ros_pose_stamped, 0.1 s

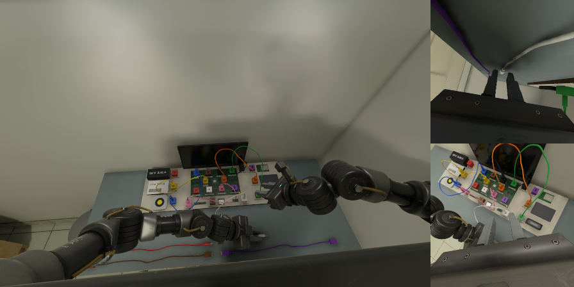R 370 -200 224, 45 37 -81, 64 -77 0, 30. L 260 -194 24, -6 -79 -61, 100 -8 0, 20. Base. Head -5 52. Camera 125 -7 827, 61 -5 -79, -9 -100 0
right_pose: {position: {x: 0.3705, y: -0.1996, z: 0.2237}, orientation: {x: -0.895, y: -0.322, z: -0.291, w: 0.104}}
right_gripper: {position: 0.0295}
left_pose: {position: {x: 0.2596, y: -0.1939, z: 0.0241}, orientation: {x: 0.660, y: 0.609, z: -0.324, w: 0.298}}
left_gripper: {position: 0.0205}
base: {forward: 0.0000, left: 0.0000, turn_left: 0.000}
head: {pan: -0.086, tilt: 0.906}

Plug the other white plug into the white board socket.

right_pose: {position: {x: 0.3706, y: -0.1993, z: 0.2237}, orientation: {x: -0.895, y: -0.322, z: -0.291, w: 0.105}}
left_pose: {position: {x: 0.2590, y: -0.2036, z: 0.0151}, orientation: {x: 0.660, y: 0.609, z: -0.324, w: 0.299}}
